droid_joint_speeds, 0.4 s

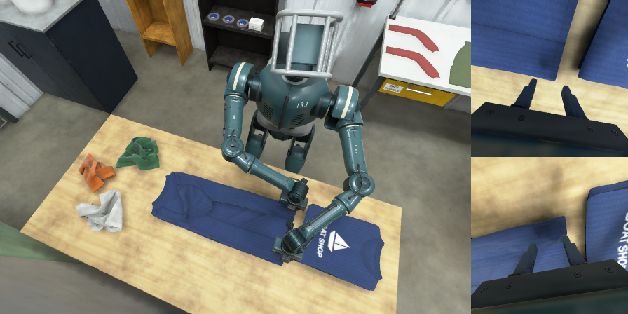R joints 81 -12 -97 68 -96 82 -98, 412 144 883, 1 0 -100, 0 100 0, 51. L joints 81 23 -91 60 79 -74 38, 623 168 887, 17 -1 -98, 2 100 -1, 50. Torso joints 408. Base. Camera 763 41 1936, -43 -18 -88, -34 94 -3

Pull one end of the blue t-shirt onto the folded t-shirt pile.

[-0.16, -0.14, -0.12, -0.24, -0.08, -0.14, -0.06, 0.54, -0.16, -0.14, -0.01, -0.18, -0.08, 0.14, -0.01, 0.55, 0.000, 0.000, 0.000, 0.000]
